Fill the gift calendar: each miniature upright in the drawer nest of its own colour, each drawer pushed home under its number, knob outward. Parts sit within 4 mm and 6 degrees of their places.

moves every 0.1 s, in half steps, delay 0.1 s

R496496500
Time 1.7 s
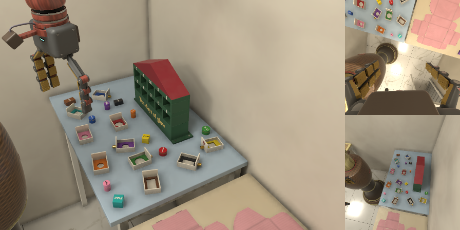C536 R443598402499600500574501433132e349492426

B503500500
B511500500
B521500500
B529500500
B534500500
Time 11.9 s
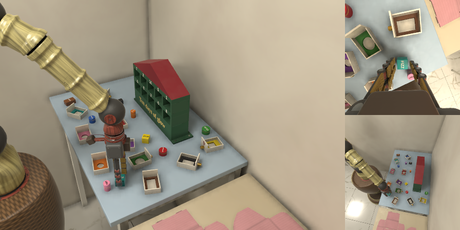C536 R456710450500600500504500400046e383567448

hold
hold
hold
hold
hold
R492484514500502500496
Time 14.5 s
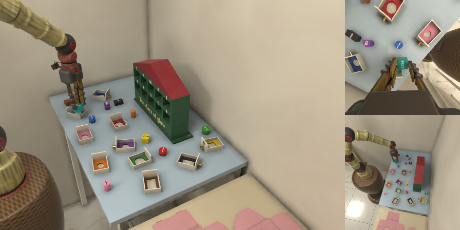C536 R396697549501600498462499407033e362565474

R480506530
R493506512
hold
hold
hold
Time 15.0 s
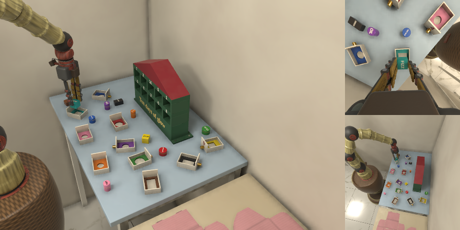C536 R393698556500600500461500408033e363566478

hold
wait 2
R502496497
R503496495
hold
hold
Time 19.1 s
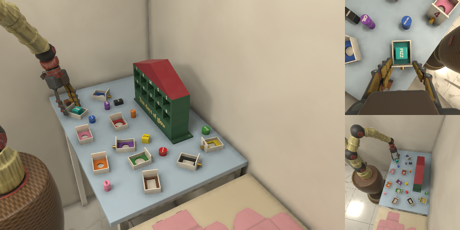C536 R385713559524597489459500409065e358572492

hold
hold
hold
R501498498500500500496
hold
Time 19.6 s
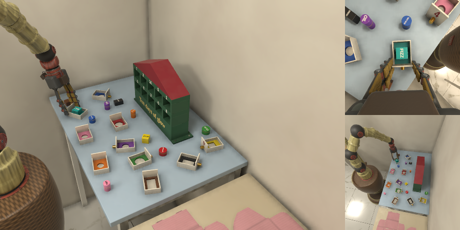C536 R385713559524597489459500409056e358572493

hold
R514486496500496500500
R532472495500492500500
R563446494500484500500
R591422490501474498500
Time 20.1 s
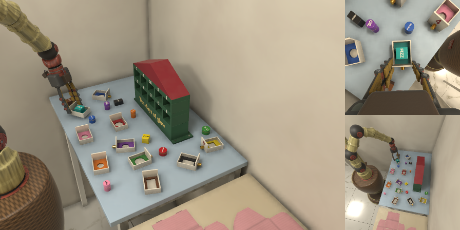C536 R390709559524597490464500407056e359571491

R610398484501460498500
R619388478499450497500
R623394473499444497500
R624410472498442496500
R625432474498442496500
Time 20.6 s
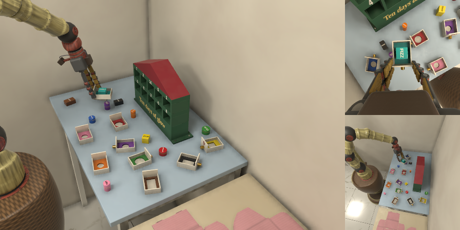C536 R424682554525597504512501401056e364563471

R624450481499446497500
R610472484499456497500
R593486491499466497500
R563494494499478497500
R539494497500488496500
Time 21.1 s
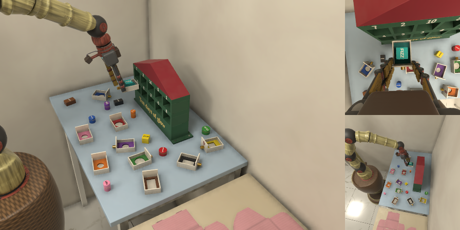C536 R450675551522597512548500412055e372563471

R515496497500494496500
R502496497
hold
hold
hold
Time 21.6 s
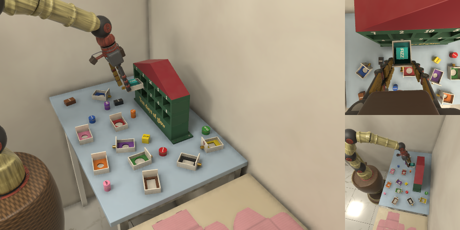C536 R452675550523596512550499413055e372563471

hold
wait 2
R502498497502500501500
R506498497
R515498502501502503500
R525498509
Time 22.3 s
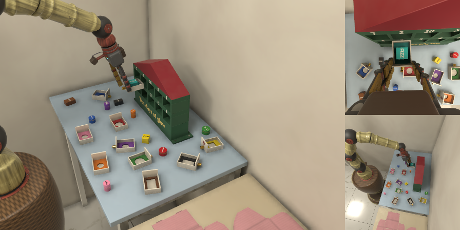C536 R453675550523597513550500413055e374564472

R536498518
R543498522
R541500521
R534502517
R524500511
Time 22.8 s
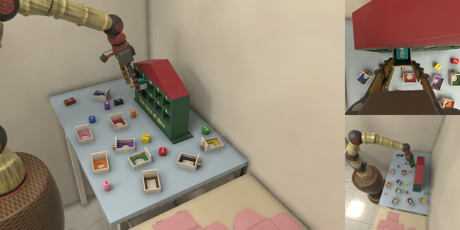C536 R462676556521597512549500413055e380567478

R513500505
R506498501
hold
hold
hold
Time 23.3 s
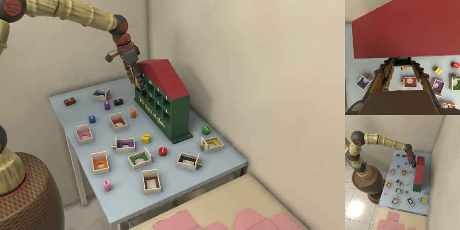C536 R466676558522597513549500413055e383568480

R499498497500500500510
R501498498500500500507
hold
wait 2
R498496496
R487494490
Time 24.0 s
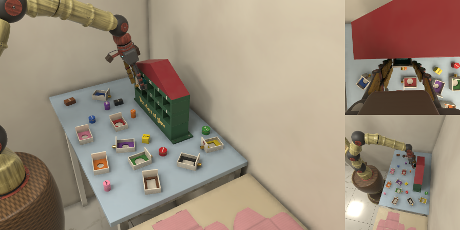C536 R466677558522597513549500413063e383568480

R477490484
R468488480
R465490476500498500500
R481492473
R501494473
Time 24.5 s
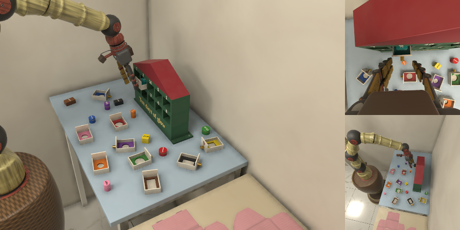C536 R459675553522597513550500413063e377565475

R517496478500500500500
R523498483
R530498496
R532496509
R529498514
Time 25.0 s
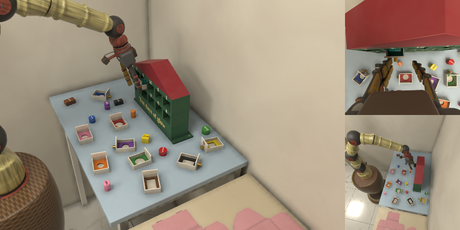C536 R465675550522597513550500413063e379566475

R522498510
R513496505
R508496502
R504496500
R503496499
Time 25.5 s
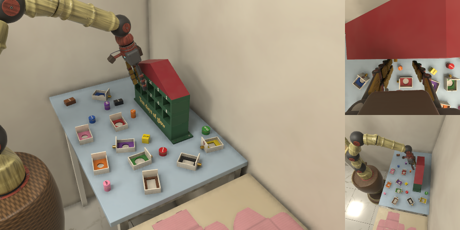C536 R470675553522597513550500413063e383568478

hold
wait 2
R489498503499502502477
R475502507498504503500
R450516515497506505500
R427532523495510509500
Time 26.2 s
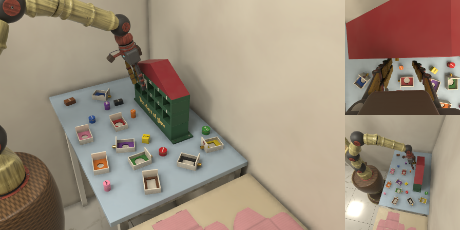C536 R466676555521597511548500412062e382568479

R408550528492512514500
R397566531493512517500
R394574532495514518500
R398568530495514518500
R413556524496512516500
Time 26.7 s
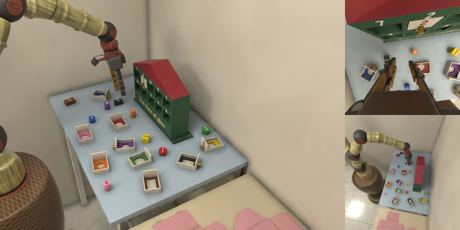C536 R443690562511599504539499408040e380570486

R429544520497510514500
R452528512499508511500
R471516507501504507500
hold
R497500498
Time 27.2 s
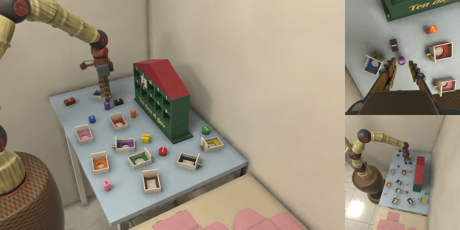C536 R427702568501600500531500405040e379574493

hold
hold
hold
R501504498
R501514498
R501524498
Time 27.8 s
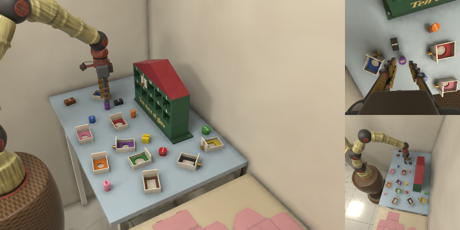C536 R426704568500600500531500405040e380575495

R501528498
R499520497
R499510497500500500484
R499504497
hold
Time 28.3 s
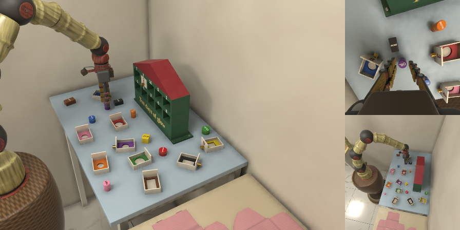C536 R426709568500600500531500405040e381577497

hold
hold
hold
hold
hold
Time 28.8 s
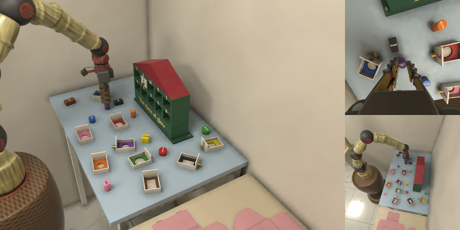C536 R426709568500600500531500405026e382577497

R499496497500500500496
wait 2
R508486486500502500500
R519470471
R530448448502502501500
R541436424500504500500
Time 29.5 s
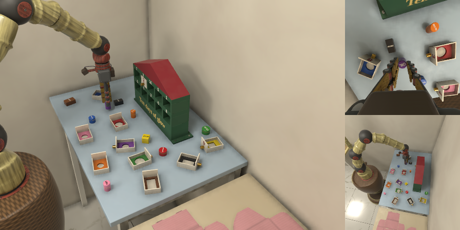C536 R429706564500600500530500405025e381575494

R548442403500506500500
R550460392498508499500
R546480386497510501500
R545492385497510501500
R543498384498510499500
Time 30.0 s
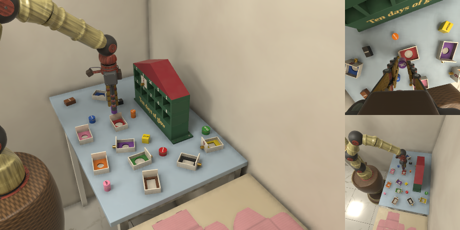C536 R442695535499600501523501403025e379567474

R541498383497510498500
R541498383497510498500
R541498388498508499500
R537500402498506499500
R532500419496504500500
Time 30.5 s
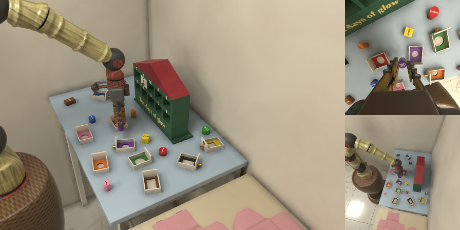C536 R453695505500600502515502401025e379565463

R523506447496504500500
R513510468
R504506484
R501500494
hold
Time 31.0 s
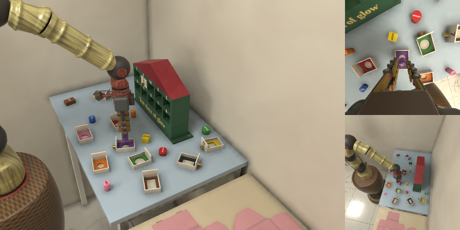C536 R456697497500600500513500401025e381565462

hold
hold
R498496499
hold
R496496500
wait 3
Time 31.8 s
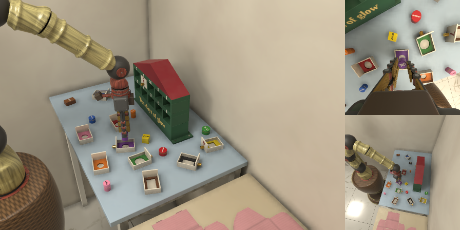C536 R456697497500600500513500401025e380565461

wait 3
R498504499
R497512498
R496526500
R497536501
R497536501
R498528499501500498500
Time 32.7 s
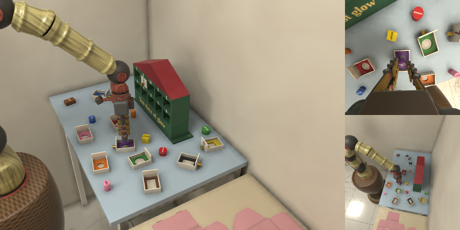C536 R456704497499600500513500401025e384567464

R497518498
R497510498
R498502499
hold
hold
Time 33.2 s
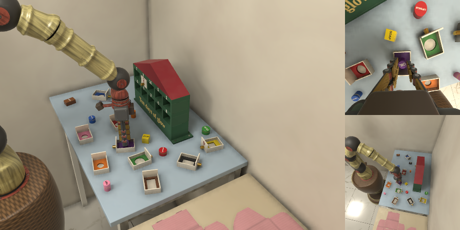C536 R456708497500600500513500401025e386568464

R498498499500500500540
hold
hold
hold
hold
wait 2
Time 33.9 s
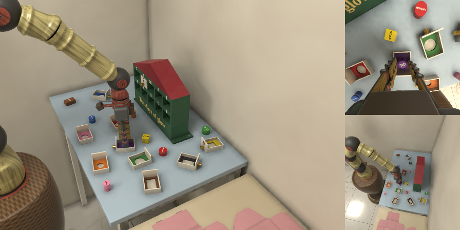C536 R456708497500600500513500401045e386568464

hold
hold
hold
hold
hold
R490500497501500494500
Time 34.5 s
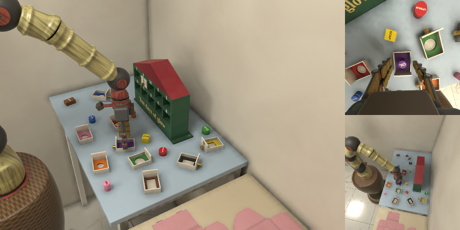C536 R456708497500600500513500401066e386568464

R477506496502500485500
R464512495504500472500
R457516494505500466500
R462512494504500472500
R474506497503500483488
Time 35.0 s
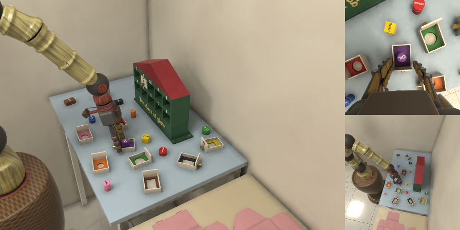C536 R447712496522597503513500401066e373566460

R489502499502500492500
R498500499
R499500497
hold
hold
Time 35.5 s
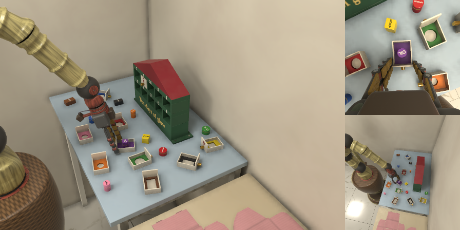C536 R446713496526597504513500401058e371566459

hold
hold
hold
R505486512500498500496
R510470531500492500500
R521444560498484499500
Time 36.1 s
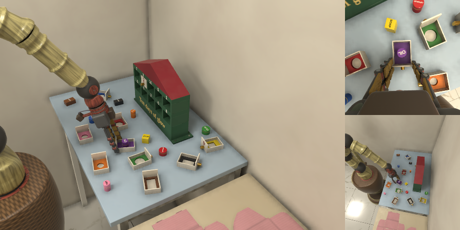C536 R447712497526597504513500401056e371566459

R532422585500478500500
R538402604500470500500
R541390611502464501500
R537394601502468501500
R532412585503474499500
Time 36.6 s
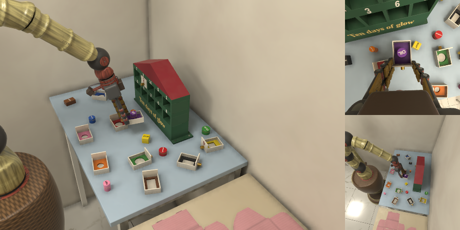C536 R455691520524597508536499407055e371564463

R522434558503480499500
R515454534503488499500
R506474513
hold
hold
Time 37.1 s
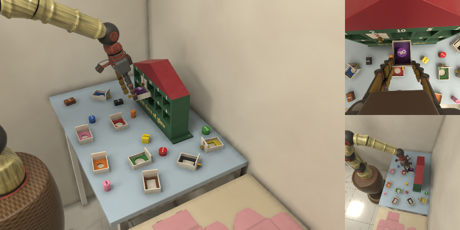C536 R461676535522597513549500413055e373563466

hold
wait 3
R501498498
hold
hold
R499496497
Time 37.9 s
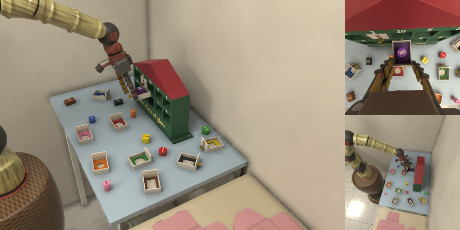C536 R461676535523597513549500413055e373563466

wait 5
R501496498
R504494498
R514494503500498500500
R524496511
R536498518
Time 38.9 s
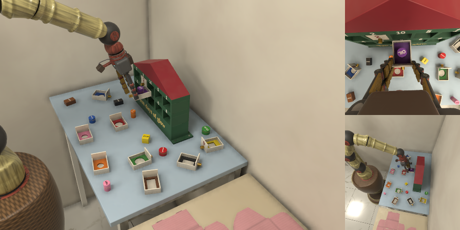C536 R462675535522597513550500413055e374563466

R543496522
R541498521
R534500517
R523500513
R512500507
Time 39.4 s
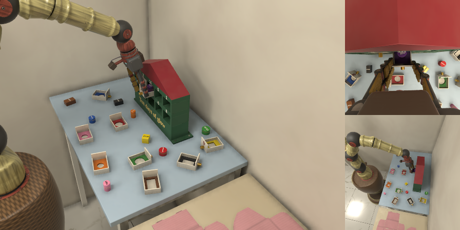C536 R473676542522597513550500413055e383567473

R505498503
hold
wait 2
R499498497500500500510
R501498498500500500508
hold
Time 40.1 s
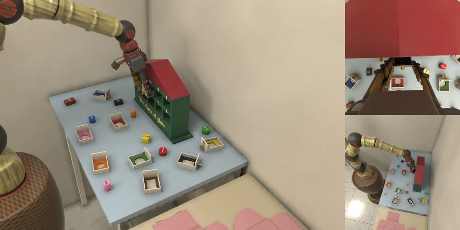C536 R475676542522597513550500414055e384567474

hold
hold
R497496498
R487492490
R477490484
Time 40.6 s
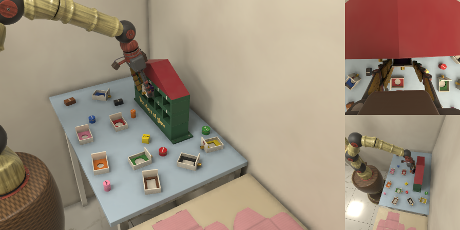C536 R475677543522597513550500414064e384567474

R468490480
R464490478
R480492475
R499494474
R516498477
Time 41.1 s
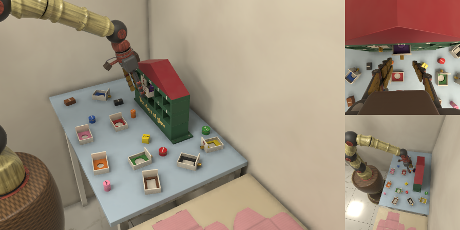C536 R468675537523596513550500414064e378564468

R525498484
R529498498
R529496510
R527496513
R522496510
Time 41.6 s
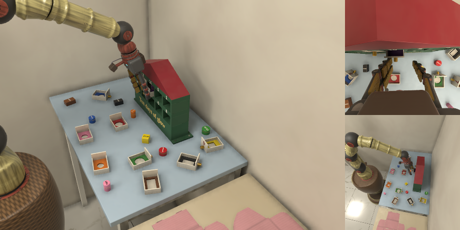C536 R474675536522597513550500414064e381566470

R515496506
R509496505
hold
hold
hold
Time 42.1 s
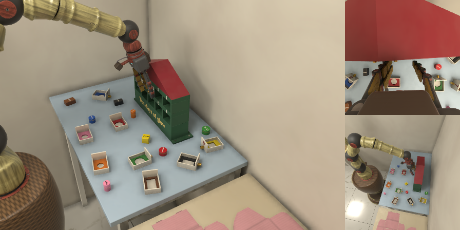C536 R478675538522597513550500414064e385567472

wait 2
R497486485500500500482
R495476468500498500500
R494476437499496502500
R497486413498494503500
R507492394498490503500
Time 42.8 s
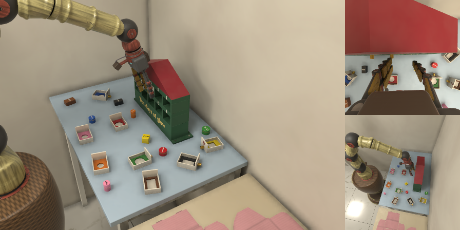C536 R478672531522597513552500414064e381565468

R522496384495488504500
R542498386494486506500
R561498397493484508500
R582500413492482507500
R597500426492478507500
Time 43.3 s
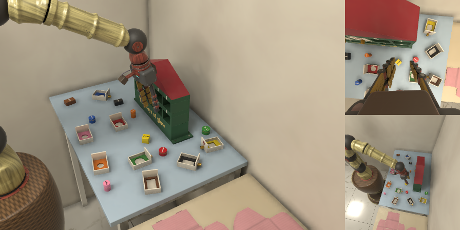C536 R488671500514598513563501422046e388566460

R608502448491476508500
R615508468489476507500
R619526494490476506500
R617544516491478504500
R608560541492480502500
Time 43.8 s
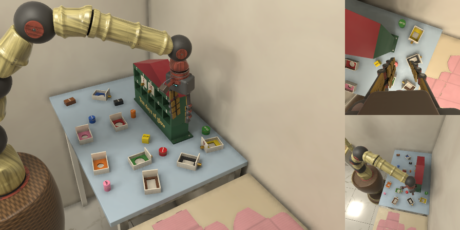C536 R519675491504600507579502439046e420583464

R595568563493482501500
R576572585493484501500
R556572601494486499500
R532566601497490498500
R511554589497492498500
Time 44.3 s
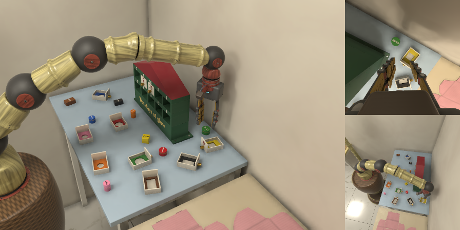C536 R541694510499600501587501451046e442611479

R500536564
R495522541499496497500
R495508520501498498500
hold
hold
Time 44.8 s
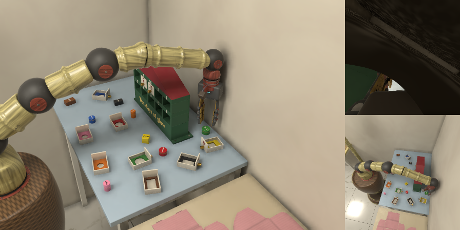C536 R542702523500600500589500454046e444618485

hold
hold
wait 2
R493494501
hold
hold
